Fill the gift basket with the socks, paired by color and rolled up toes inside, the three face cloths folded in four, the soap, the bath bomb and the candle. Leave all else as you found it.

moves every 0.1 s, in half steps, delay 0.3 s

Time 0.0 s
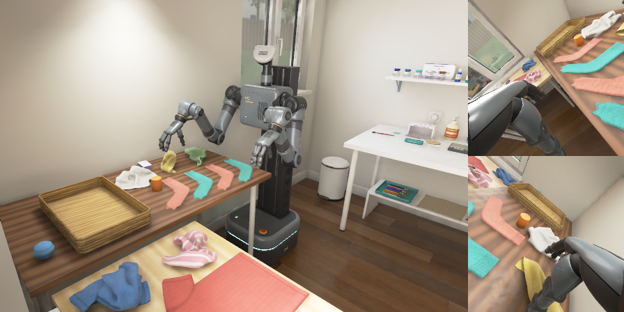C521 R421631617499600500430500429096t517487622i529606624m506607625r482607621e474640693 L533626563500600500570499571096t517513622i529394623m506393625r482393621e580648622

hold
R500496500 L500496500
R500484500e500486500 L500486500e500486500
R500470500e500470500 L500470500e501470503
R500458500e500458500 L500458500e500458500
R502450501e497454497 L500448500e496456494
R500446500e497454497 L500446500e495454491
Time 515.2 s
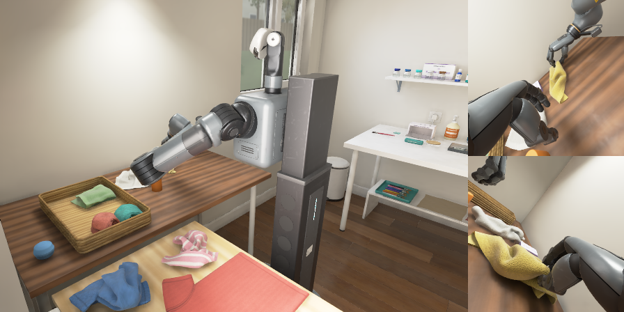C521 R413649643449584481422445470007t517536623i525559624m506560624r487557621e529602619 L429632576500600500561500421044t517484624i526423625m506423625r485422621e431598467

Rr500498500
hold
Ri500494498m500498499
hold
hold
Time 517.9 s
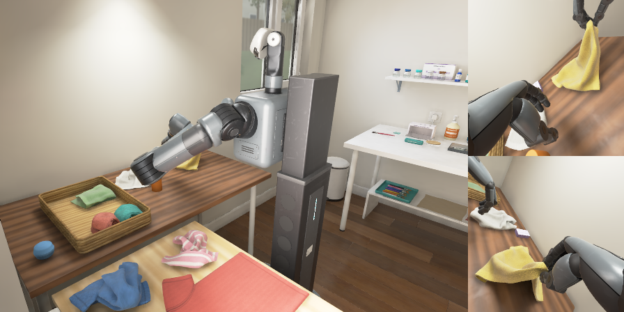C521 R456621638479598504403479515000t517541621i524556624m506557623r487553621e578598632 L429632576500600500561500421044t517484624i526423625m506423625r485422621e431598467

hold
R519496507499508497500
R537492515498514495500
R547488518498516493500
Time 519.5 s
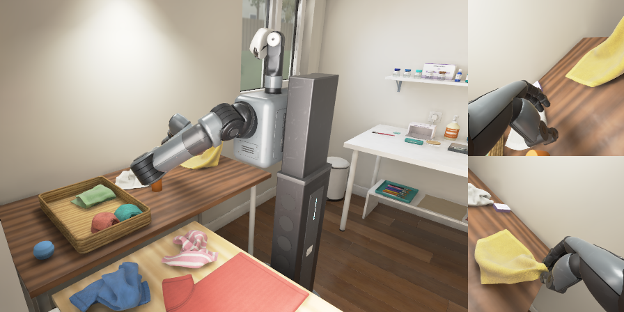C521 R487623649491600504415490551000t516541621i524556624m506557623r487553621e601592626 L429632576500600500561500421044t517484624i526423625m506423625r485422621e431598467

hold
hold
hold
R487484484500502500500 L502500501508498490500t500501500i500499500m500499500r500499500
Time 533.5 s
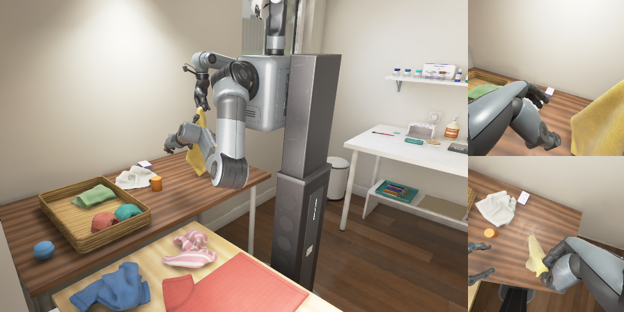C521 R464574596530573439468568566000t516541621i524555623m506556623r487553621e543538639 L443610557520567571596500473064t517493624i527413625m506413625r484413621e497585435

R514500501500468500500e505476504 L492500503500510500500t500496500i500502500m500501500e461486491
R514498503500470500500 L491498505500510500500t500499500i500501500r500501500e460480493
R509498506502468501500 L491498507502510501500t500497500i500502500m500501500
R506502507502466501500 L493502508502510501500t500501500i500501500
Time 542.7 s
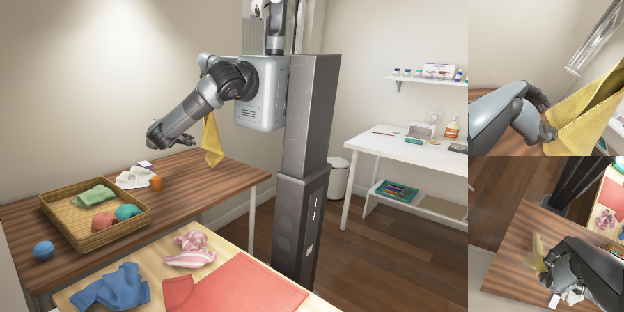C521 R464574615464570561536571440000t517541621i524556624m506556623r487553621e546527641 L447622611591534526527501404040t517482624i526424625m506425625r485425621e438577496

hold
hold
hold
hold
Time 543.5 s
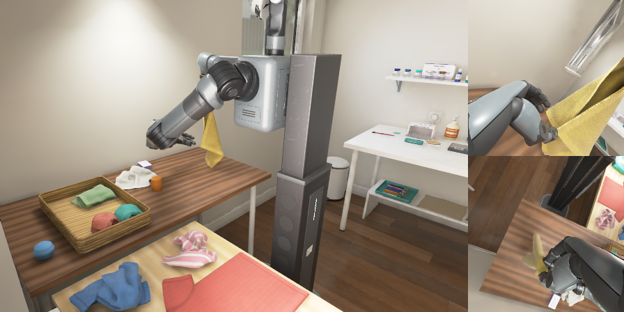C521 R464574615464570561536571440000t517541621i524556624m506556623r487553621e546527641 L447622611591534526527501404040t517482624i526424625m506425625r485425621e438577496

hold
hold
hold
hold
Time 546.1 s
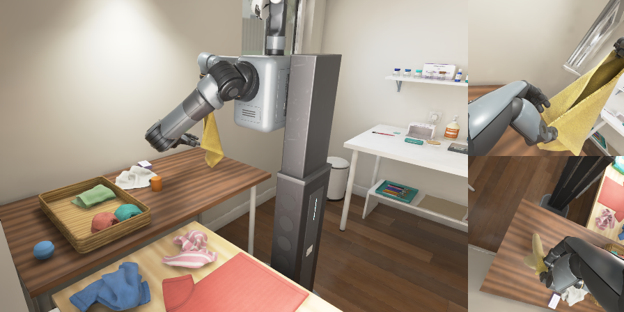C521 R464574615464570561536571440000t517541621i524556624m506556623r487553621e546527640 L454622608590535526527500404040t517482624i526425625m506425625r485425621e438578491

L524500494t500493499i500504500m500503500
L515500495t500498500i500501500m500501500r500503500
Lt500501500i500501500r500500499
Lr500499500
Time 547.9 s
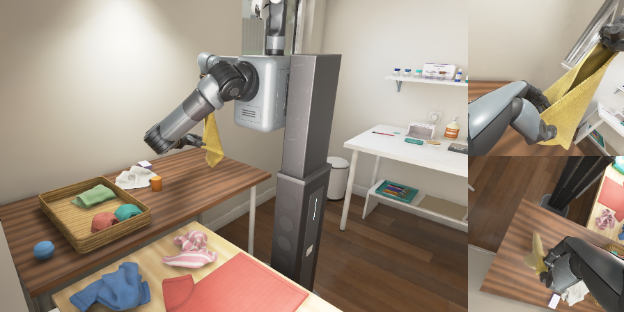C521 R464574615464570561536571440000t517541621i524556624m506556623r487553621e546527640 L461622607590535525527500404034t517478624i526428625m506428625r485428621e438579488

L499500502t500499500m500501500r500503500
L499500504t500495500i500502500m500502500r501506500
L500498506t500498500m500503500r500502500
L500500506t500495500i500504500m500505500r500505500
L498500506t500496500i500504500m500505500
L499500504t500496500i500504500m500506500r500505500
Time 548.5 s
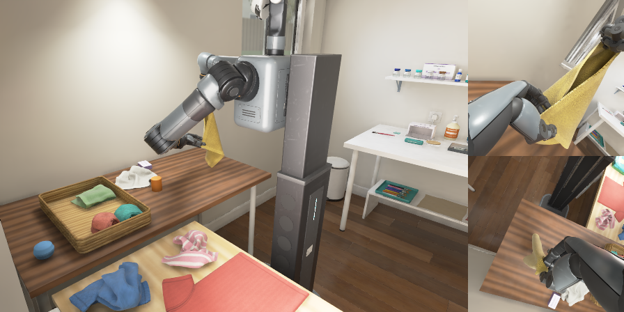C521 R464574615464570561536571440000t517541621i524556624m506556623r487553621e546527641 L460622607590535525527500404030t517476624i526429625m506429625r486432621e438579488

L499500504t500496500i500504500m500505500r500503500
L500500504503500499500t500496500i500505500m500505500r500505500
L500498504t500496500i500505500
L499500504500500500500t500496500i500505500m500505500r500505500
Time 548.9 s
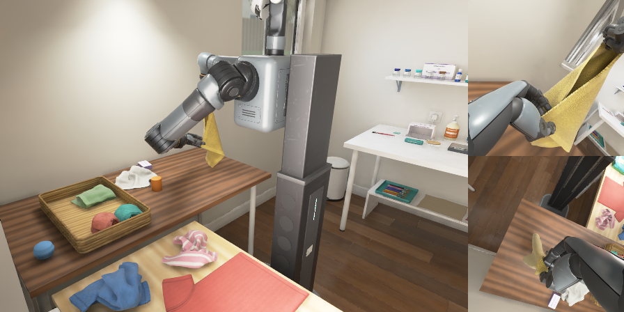C521 R464574615464570561536571440000t517541621i524556624m506556623r487553621e546527640 L460622608590535525527500404021t517472624i525434625m506436625r486436621e438579489

L499500504t500495500i500505500
Lt500497499i500501499m500502499r500505500
L499500502t500492498i500504499m500503499r500505500
L499500504t500496500i500504500m500505500
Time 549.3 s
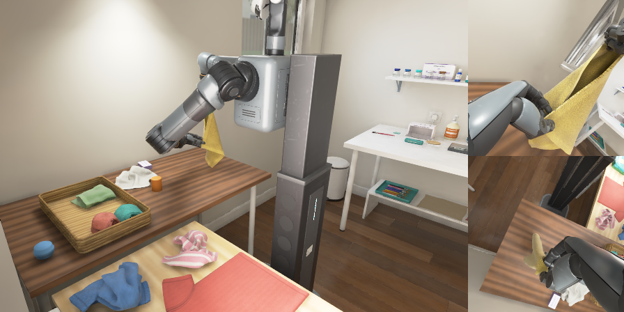C521 R464574615464570561536571440000t517541621i524556624m506556623r487553621e546527641 L460622609590534526527500404009t517466624i525440625m506442625r486442621e439579491

Li500502501r500505500
Lt500499501i500503500m500505500r500505500
Lt500496500i500505500m500506500r500505500
Lt500495500m500506499r500504500
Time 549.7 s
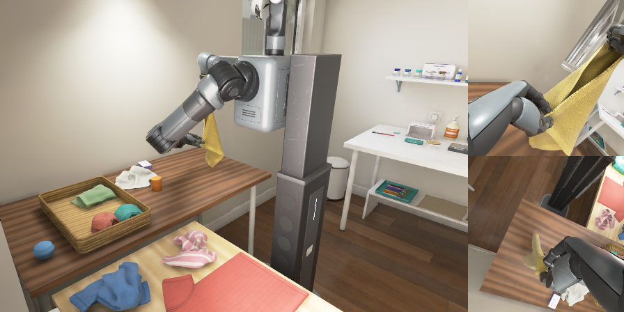C521 R464574615464570561536571440000t517541621i524556624m506556623r487553621e546527641 L460622610590534526527500404001t517462623i524443624m506445625r487446621e439579491

Li499506500m500506499
Lt500497499i499507499
Lt501490497m500506497
Lt501483495i499509497m500507497
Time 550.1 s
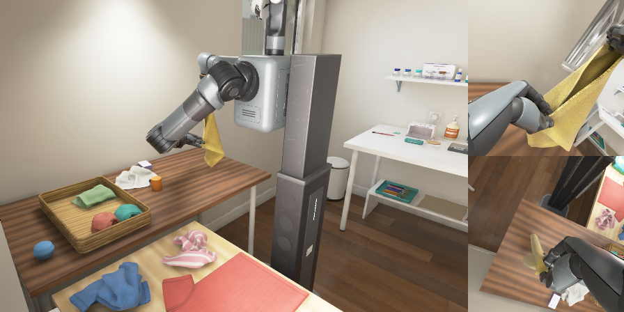C521 R464574615464570561536571440000t517541621i524556624m506556623r487553621e546527641 L460622610590534526527500404000t517463625i524445626m506448626r487452621e439579491

Lt502477493i499509496m500508496
hold
Li499511496
hold
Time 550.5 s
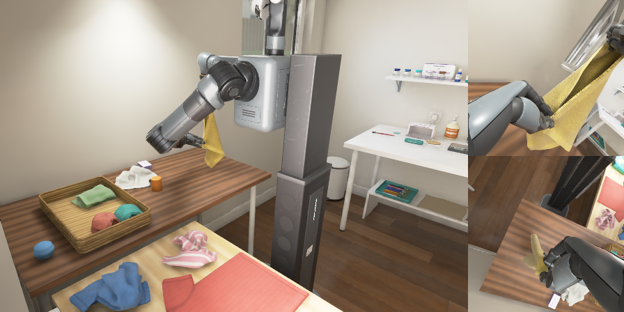C521 R464574615464570561536571440000t517541621i524556624m506556623r487553621e546527641 L460622610590534526527500404000t517464625i524448625m506449626r487453621e439579491

hold
hold
hold
hold
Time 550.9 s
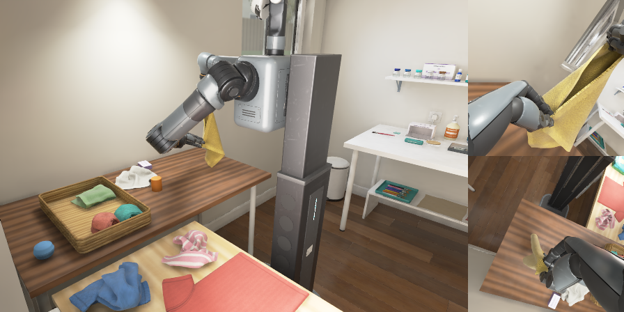C521 R464574615464570561536571440000t517541621i524556624m506556623r487553621e546527641 L460622610590534526527500404000t517462625i524447626m506449627r487453621e439579491

R503504503489506500500 L490496487496496511500e478476480
R504510506480512503500 L477494476491490522500
R506510507475516503500 L471494471490488526500
R506510507473516502500 L473494470490488526500
R505510509473516502500 L472492472492488527500
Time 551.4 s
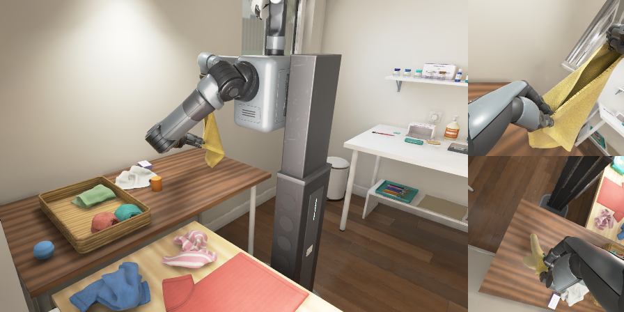C521 R464574615465572560535569437000t517541621i524556624m506556623r487553621e547527641 L459622609589537526528500404000t517462625i524447626m506449627r487453621e437577490

R505512509475516503500 L474492473492490527500
R505510509478516506500 L477488476489490523500
R504508506482516508500 L481482477489492522500
R507508505484514509500 L485478477490492520500
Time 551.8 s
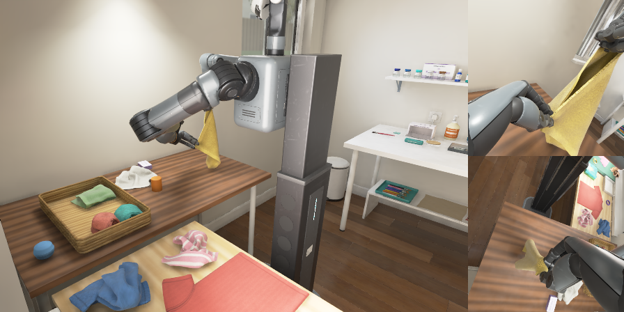C521 R466577617470583547523554419000t517541621i524556624m506556623r487553621e554531642 L451621602575558531538500408000t517462625i524447626m506449627r487453621e426560481

R505508504484514509500 L485480477490490520500
R505508504484516509500 L483480478490490520500
R504508506481516510500 L480480479490492520500
R506508507481514510500 L481482482489492522500
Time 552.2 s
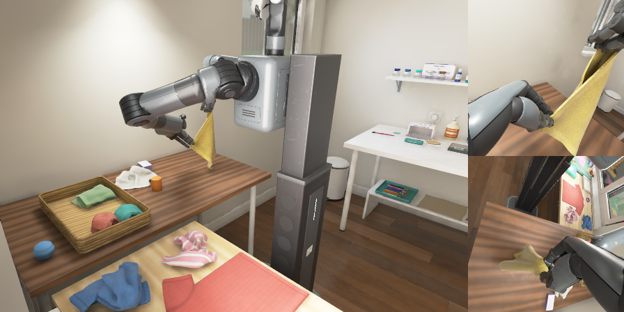C521 R467580618470587539512544411000t517541621i524556624m506557623r487553621e559533642 L447619598564570530543499410000t517462625i524447626m506449627r487453621e424553477

R505508509484514509500 L483482483489492522500
R506510507485516511500 L487476484490490520500
R505508504486516514500 L490474487489490517500
R507508503486518514500 L492474488487492516500
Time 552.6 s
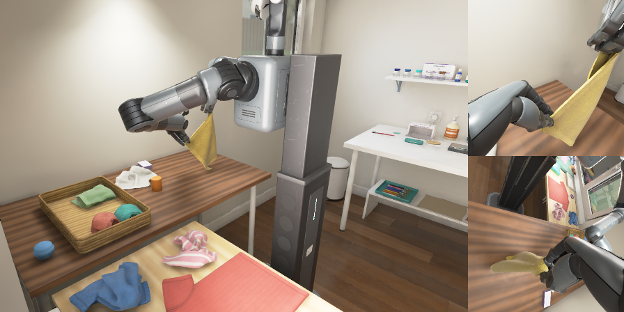C521 R468581619468590531499533405000t516541621i524556624m506557623r487553621e566535642 L443615593551582528549499413000t516462625i524447626m506449627r487453621e426555470

R507508505486518514500 L493472491489492517500
R506512507486516514500 L493472491489492517500
R505510504485516516500e542496493 L493472491487492516500
R505510504485518516500 L493472491487492516500
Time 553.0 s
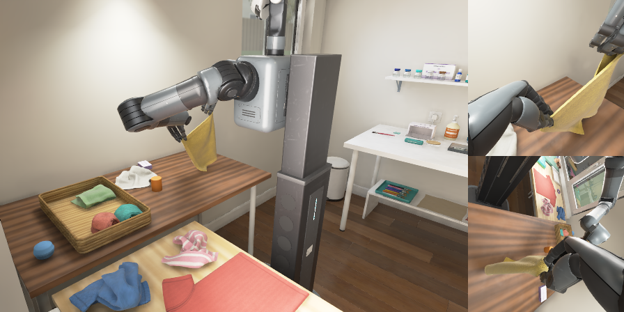C521 R469584620463589525483520404000t516542621i524556624m506557623r487553621e576536641 L439609590535591523556500417000t516461625i524447626m506449627r487453621e425553468

R507510505488518515500 L495474491487492516500
R507510505490518515500 L498476495488492515500
R507510505491520518500 L503478499489492513500
R507510505491522518500 L502476501489492513500
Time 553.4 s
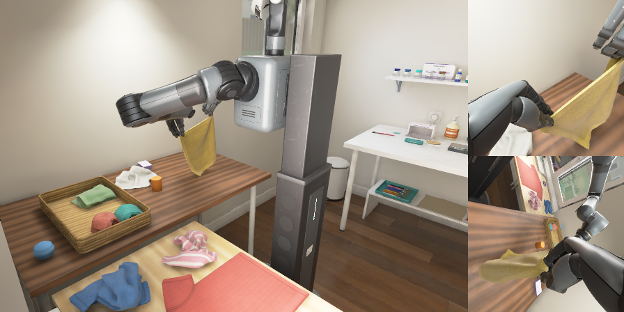C521 R469586621456588521470508405000t516542621i524556624m506557623r487553621e583536640 L438604588524596518560500420000t516461625i524447626m506449627r487453621e424551470

R505510504491520518500 L501474503489492513500
R505512504491520518500 L502476501489492513500
R506512502491520518500 L502478501489492513500
R505510504493520519500 L502478501489492511500
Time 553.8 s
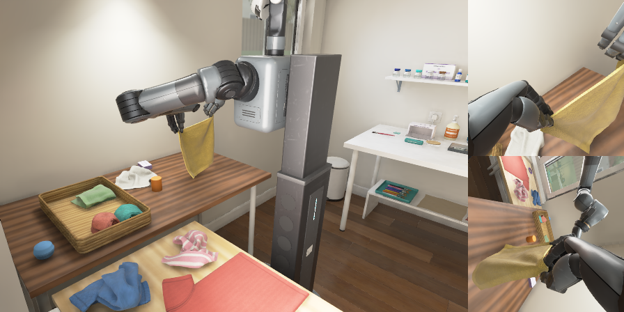C521 R471588622448583522455495411000t516542621i524556624m506557623r487553621e593535637 L437598587511599509566499425000t516461625i524447626m506449627r487453621e422549476

R506510502493520519500 L502478501491492512500
L500486500493494506500
R503502499499504504500 L500494500497498503500
hold
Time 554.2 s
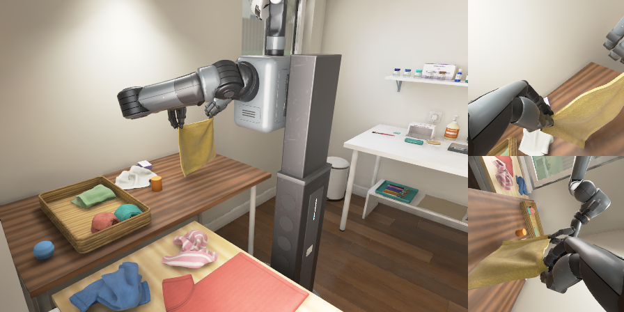C521 R471590623442577525445484418000t516542621i524556624m506557623r487553621e597534635 L437594587503600503570500428000t516461625i524448626m506449627r487453621e421547481

hold
hold
hold
hold
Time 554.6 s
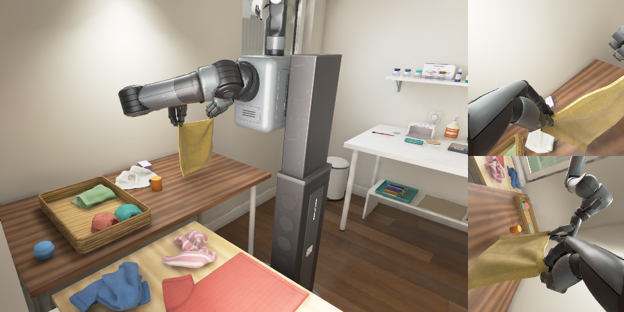C521 R472591623439575526441479422000t516542621i524556624m506557623r487553621e600535634 L437592587500600500572500430000t516461625i524448626m506449627r487453621e421547484

hold
hold
hold
hold
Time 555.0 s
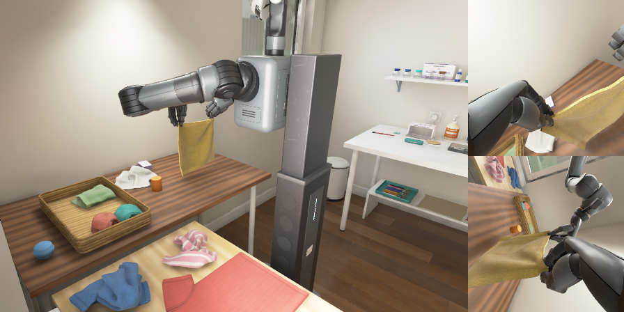C521 R472591623439575526441479422000t516542621i524556624m506557623r487553621e600535634 L437592587500600500572500430000t516461625i524448626m506449627r487453621e421547484

hold
hold
hold
hold
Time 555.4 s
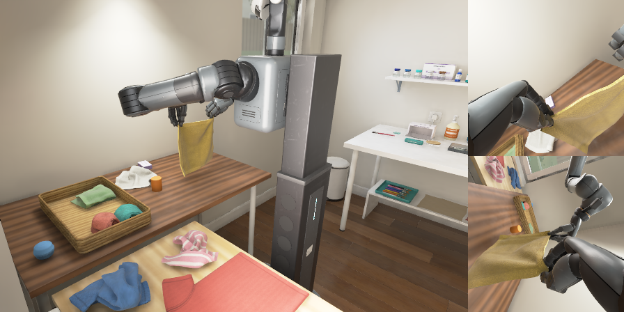C521 R472591623439575526441480422000t516542621i524556624m506557623r487553621e600535634 L437592587500600500572500430000t516461625i524448626m506449627r487453621e421547484

hold
hold
hold
hold
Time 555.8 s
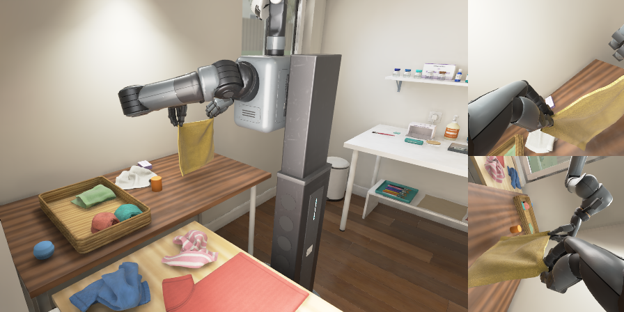C521 R472591623439575526441479422000t516542621i524556624m506557623r487553621e600535634 L437592587500600500572500430000t516461625i524448626m506449627r487453621e421547484

hold
hold
hold
hold
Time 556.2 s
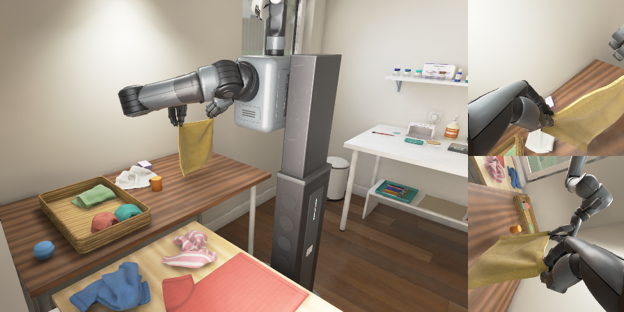C521 R472591623439575526441479422000t516542621i524556624m506557623r487553621e600535634 L437592587500600500572500430000t516461625i524448626m506449627r487453621e421547484

hold
hold
R510512491504502500500 L507510488502500501500
R519522479510504502500 L515520478505500504500
R524526473512506503500 L519522473507500505500
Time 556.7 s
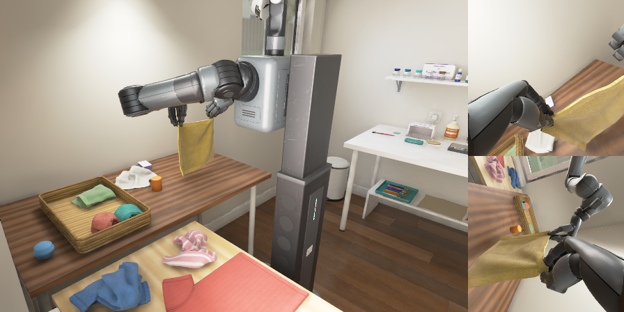C521 R472591623439575526441479422000t516542621i524556624m506557623r487553621e600535634 L437592587500600500572500430000t516461625i524448626m506449627r487453621e421547484

R526524474512506503500 L520520471505500504500
R526526474511506504500 L522524472
R527526474508504507500 L526526474
R527526474508502507500 L527526474498500499500
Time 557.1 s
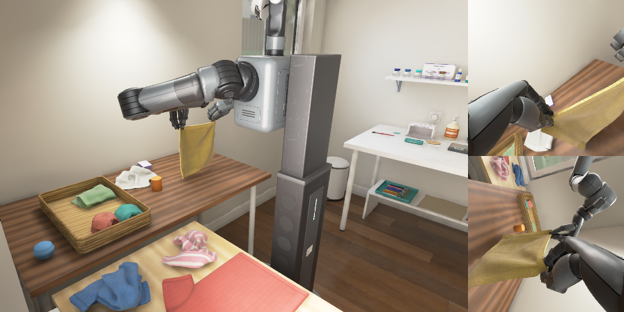C521 R475594620440573532439483422000t516542621i524556624m506557623r487553621e604541631 L439595583498600503572504430000t516461625i524448626m506449627r487453621e422549480

R528524472506500507500 L527526474e504506489
R527524474504500506500 L525526475497498497500
R524526477503500503500 L522524476
R521526478503500503500 L521524478497500497500
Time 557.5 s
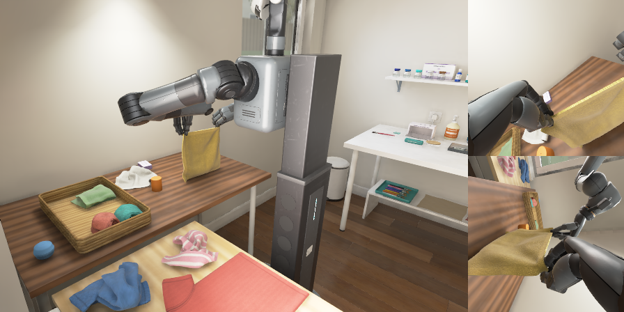C521 R481600614438568538437486423000t516542621i524556624m506557623r487553621e611553622 L444600577497600503571504430000t516461625i524448626m506449627r487453621e423552476

R521524478 L521524480
R521524478502502501500 L521526480
R521526478502502501500 L521524478499500497500
R524528477 L524528477497500497500
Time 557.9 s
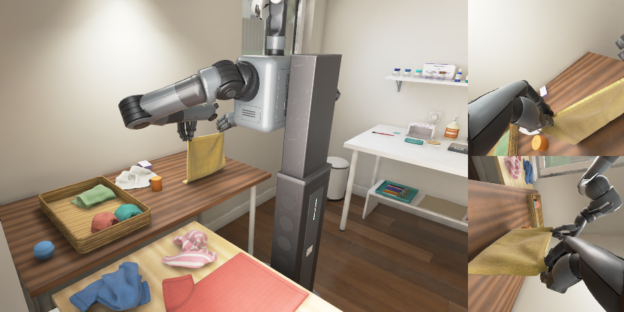C521 R486605609435565540438486423000t516542621i524556624m506557623r487553621e617558614 L450606572499600502572502431000t516461625i524448626m506449627r487453621e425554474

R524530477 L523530479497500497500
R523532479 L521534478
R521532480 L521532478496500499500
R521532478 L521532478
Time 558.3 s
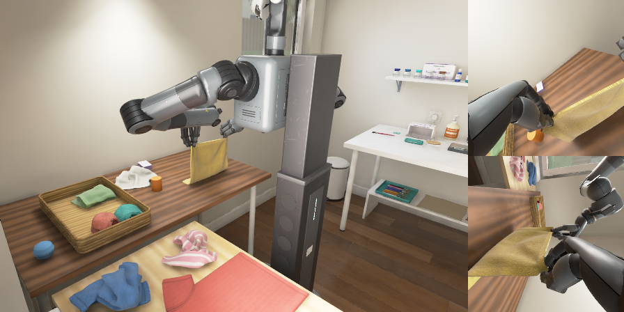C521 R491611604435564541437486423000t516542621i524556624m506557623r487553621e622562606 L455611568501600500572500430000t516461625i524448626m506449627r487453621e426557471

R522532476 L521532480499500497500e507510492
R521534478 L521534480499500497500
R521534480 L519534479
R521536480 L521536480498500499500
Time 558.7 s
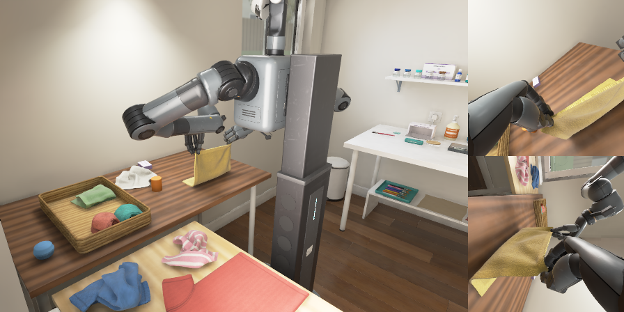C521 R496619599435564541437486423000t516542621i524556624m506557623r487553621e626564598 L460619562502600498572497430000t516461625i524448626m506449627r487453621e429561469

R521536480 L521536480
R521534480 L521536480499500497500
R520532482 L518532481
R511520487 L511520489
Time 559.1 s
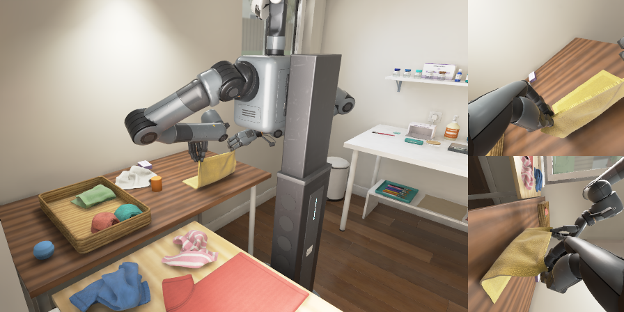C521 R501626594435564541437486423000t516542621i524556624m506557623r487553621e628565592 L465627558503600497572496430000t516461625i524448626m506449627r487453621e431565467

hold
hold
hold
hold
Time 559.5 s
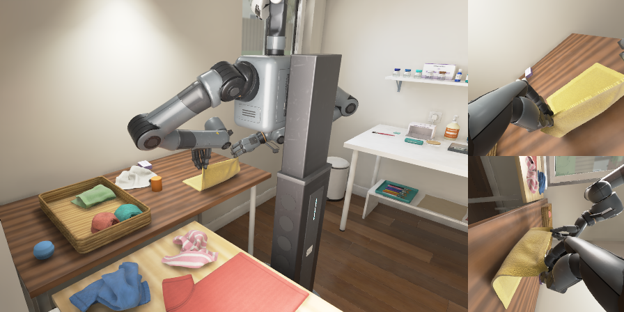C521 R504632591435564541437486423000t516542621i524556624m506557623r487553621e629566589 L468632555504600497572495430000t516461625i524448626m506449627r487453621e433567465

hold
R489498511493500491500 L487500510493500495500
R476500523487500480500 L476502523488500491500e483486526
R471502529483500472500 L470502531487502489500e481482531
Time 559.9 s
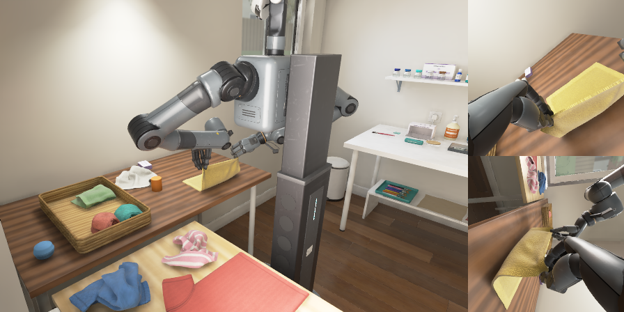C521 R504632591435564541437486423000t516542621i524556624m506557623r487553621e629566589 L468632555504600497572495430000t516461625i524448626m506449627r487453621e433567465

R472502528483500472500 L470502531487502489500
R476502523484498474500 L475504525489500489500
R480506518485498479500 L477510519492500493500
R480510518485498479500 L479512520494500493500
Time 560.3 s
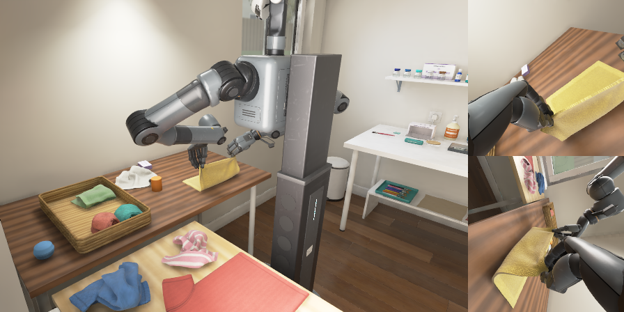C521 R499633596448579534435489425000t516542621i524556624m506557623r487553621e621565606 L462633560512599488570483431000t516461625i524448626m506449627r487453621e430564471

R479512520485498479500 L479512520492500493500
R479512522487498480500e445482552 L479514522492500493500
R479514522487496480500e446488543 L479516522494500493500
R480516518487496480500e447492537 L480518518494500493500
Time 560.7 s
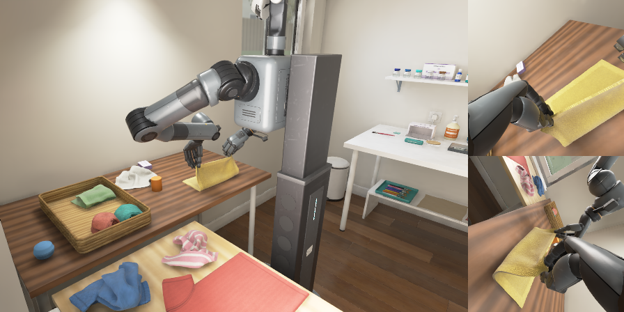C521 R495634600460588525434491425000t516542621i524556624m506557623r487553621e612561617 L459635564517597483569476432000t516461625i524448626m506449627r487453621e429564474

R481520514486498481500e448498529 L481522516494502493500
R481524514488500482500e450504523 L481526516494502493500
R481526516488500480500e451508520 L483528517494500493500
R482526519488498480500 L482526519494500493500
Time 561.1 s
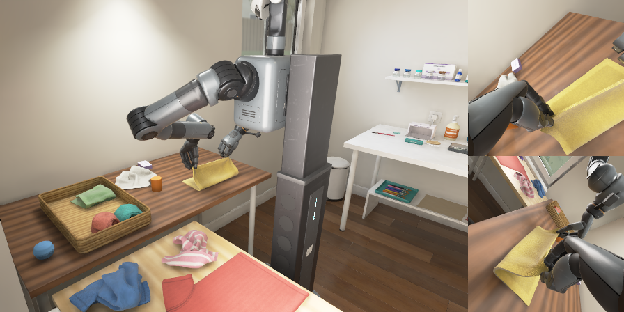C521 R491638604473595516435494424000t516542621i524556624m506557623r487553621e600558627 L454639568522595478568469433000t516461625i524448626m506449627r487453621e428564479

R483526517488498482500 L483526517494500493500
R484528513490500483500 L483530515493500495500
R485532511490500483500 L487534512495500496500
R487536512490500483500 L487536512495500496500
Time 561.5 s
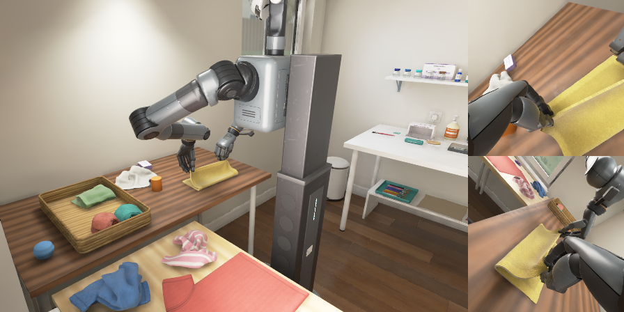C521 R488644607487599507434496425000t516542621i524556624m506556623r487553621e589560632 L450645572527592473565462434000t516461625i524448625m506449627r487453621e428565483

R487532512493500484500 L489534511495500496500e504506523
R491520507495500490500 L493520508
hold
hold
